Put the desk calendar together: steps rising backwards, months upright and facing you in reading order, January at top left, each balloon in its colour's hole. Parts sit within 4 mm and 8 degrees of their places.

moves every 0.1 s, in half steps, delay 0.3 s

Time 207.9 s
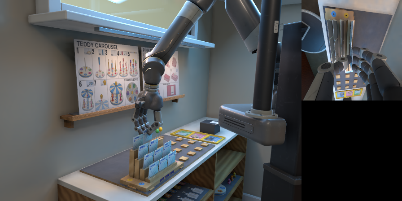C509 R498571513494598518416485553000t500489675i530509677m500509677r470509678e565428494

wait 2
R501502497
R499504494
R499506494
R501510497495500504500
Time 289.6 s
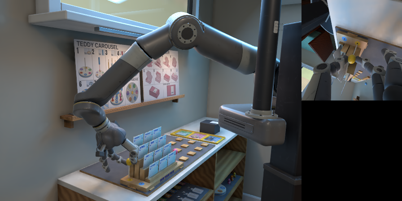C509 R480595483548581534417530546017t500479675i530594676m500519678r470595676e523476452

hold
R500500500
hold
hold
R501502502
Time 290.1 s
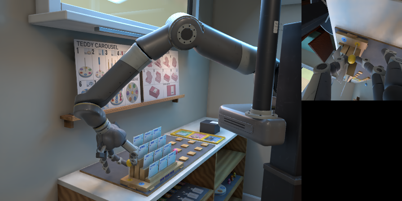C509 R480595484548581534416530546017t500479675i530594676m500519678r470595676e523476452

R503506503
R503506503
R503504503
hold
R501502502
R502504504
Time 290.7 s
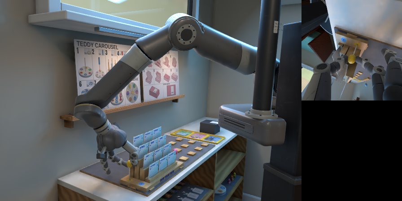C509 R481596484548581534416530546017t500479675i530594676m500519678r470595676e523477453

R503504503
R503504501
hold
R500502500
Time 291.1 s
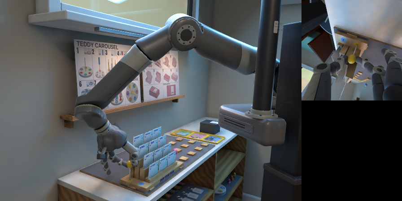C509 R481597485548581534416530546017t500479675i530594676m500519678r470595676e523477453

hold
hold
hold
R500502500
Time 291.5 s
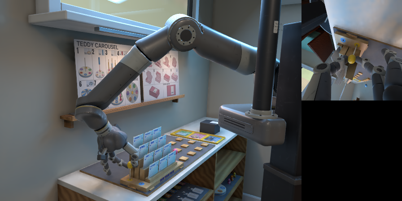C509 R481598485548581534416530546017t500479675i530594676m500519678r470595676e523477453

R500506500502500499500
R500510500
R500512500
R500508500
R500504500t500508497m500488496
Rt500503499m500496499
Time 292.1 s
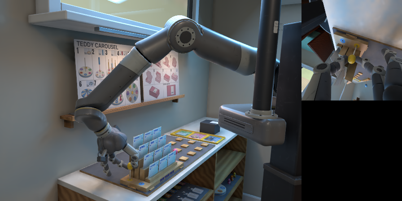C509 R481599485548581535417530546017t500479675i530594676m500519678r470595676e522479453

Rt500499500m500501500
Rt500498500m500502500
Rt500496500m500503500
Rt500495500m500504500
